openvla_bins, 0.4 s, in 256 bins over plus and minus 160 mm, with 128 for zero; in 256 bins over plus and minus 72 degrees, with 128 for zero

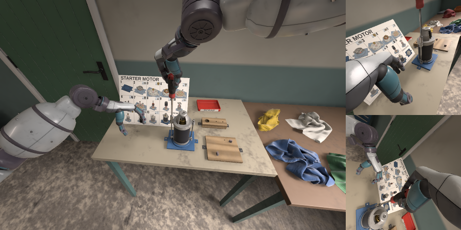R -3 -128 486, 14 59 80, -65 -56 52, 11, tips 22 37 152, 25 82 155, 9 55 79. L -197 56 647, 23 83 50, -66 52 -55, 84, tips 22 -6 153, 33 -110 155, 9 -110 154. Base. Camera 611, 0 -73 -69

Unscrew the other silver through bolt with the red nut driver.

128 129 127 128 93 95 1 128 128 128 128 128 128 128 128 128 128 128 128 128 128 128 181 128 128 128 128 128 128 128 128 128 128 128 128
